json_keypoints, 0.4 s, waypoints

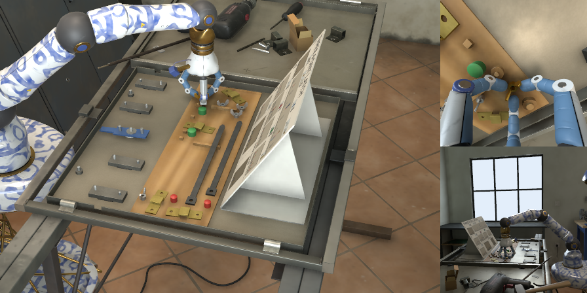R 546 246 914, -1 -1 -100, -35 94 0, 24, tips 0 -20 132, 17 10 133, -17 10 132. Base. Camera 1014 -1362 2024, -20 77 -61, 97 26 1
{"arm": {"points": [546.7, 246.7, 1034.2, 553.6, 225.3, 914.3, 538.3, 266.5, 914.1], "thumb": [0.0, -20.2, 132.3], "index": [17.1, 10.1, 132.7], "middle": [-17.0, 10.2, 132.3]}, "base": [0.0, 0.0, 0.000]}

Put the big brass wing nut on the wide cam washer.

{"arm": {"points": [546.8, 246.5, 1032.5, 553.8, 225.2, 912.6, 538.5, 266.4, 912.5], "thumb": [0.0, -20.3, 132.3], "index": [17.3, 9.6, 132.6], "middle": [-17.1, 10.3, 132.3]}}
